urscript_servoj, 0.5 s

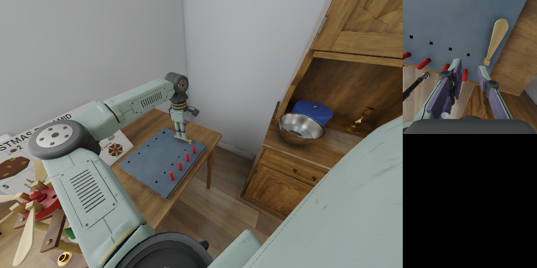R joints -20 103 86 95 75 94 62, 682 -251 147, -3 1 -100, 66 -75 -3, 28. Torso joints 602. Base. Head -35 43. Camera 224 -47 597, 60 -42 -68, -57 -82 0
servoj([-0.3445, 1.8028, 1.4970, 1.6513, 1.3099, 1.6431, 1.0908])
rq_move(195)
set_torso([0.602])
set_base([0.000, 0.000, 0.0000])
set_head([-0.6046, 0.7505])

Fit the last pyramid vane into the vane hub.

servoj([-0.2000, 1.9681, 1.8315, 1.5341, 1.1409, 1.3510, 1.3810])
